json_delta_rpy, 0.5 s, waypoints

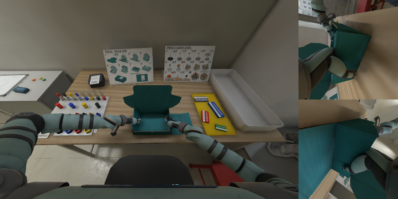R 417 -137 49, 88 2 -47, -2 100 0, 0, tips 13 34 104, 17 44 105, 3 44 105. L 406 102 29, 54 -4 -84, 2 100 -3, 40, tips 13 -19 105, 17 -74 105, 3 -68 106. Base. Head 0 49. Camera 89 0 664, 62 0 -78, 0 -100 0

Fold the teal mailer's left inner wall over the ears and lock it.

{"right": {"position": {"x": 0.5, "y": -1.0, "z": -4.0}, "rotation": {"roll": -0.1, "pitch": -0.6, "yaw": 0.0}, "thumb": {"thumb_x": 6.3, "thumb_y": 28.9, "thumb_z": -16.0}, "index": {"index_x": -1.1, "index_y": -15.8, "index_z": -8.0}, "middle": {"middle_x": 1.0, "middle_y": -12.1, "middle_z": -7.0}}, "left": {"position": {"x": 0.7, "y": 0.1, "z": 0.8}, "rotation": {"roll": -0.1, "pitch": -0.1, "yaw": -0.1}, "grip": 0.39, "thumb": {"thumb_x": -0.6, "thumb_y": -6.9, "thumb_z": 0.0}, "index": {"index_x": 0.0, "index_y": -0.2, "index_z": 0.0}, "middle": {"middle_x": 0.0, "middle_y": 1.6, "middle_z": -0.2}}}
